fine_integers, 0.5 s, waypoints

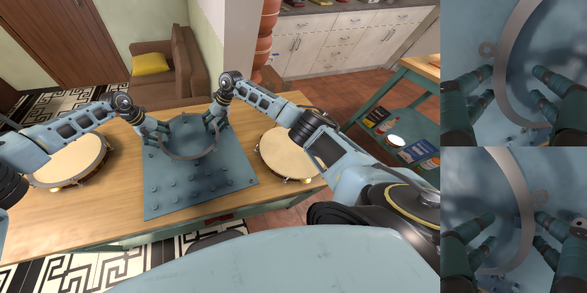R 577 -131 55, -1 34 -94, 1 -94 -34, 46, tips 18 -30 131, 19 33 131, -19 33 131, -19 -30 131. L 574 93 55, 0 -34 -94, 1 -94 34, 47, tips 18 30 131, 19 -33 131, -19 -33 131, -19 30 131. Base. Head -18 54. Camera 125 -22 552, 55 -18 -82, -30 -95 0
57699,-13078,5499,-27923,-188,41,4641,1830,-2990,13106,1857,3271,13119,-1857,3274,13119,-1857,-2955,13096,57382,9299,5532,27920,99,32,4675,1838,3002,13083,1857,-3293,13147,-1857,-3289,13141,-1857,2981,13135,0,0,0,-3067,9509

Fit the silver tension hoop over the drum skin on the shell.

55786,-16058,10169,-27927,-302,55,3084,1833,-2940,13048,1857,2661,13043,-1857,2661,13043,-1857,-2960,13057,55203,6069,10203,27947,348,63,3069,1839,2980,13087,1857,-2786,13042,-1857,-2680,13046,-1857,2998,13140,1,-2,3,-3065,9507
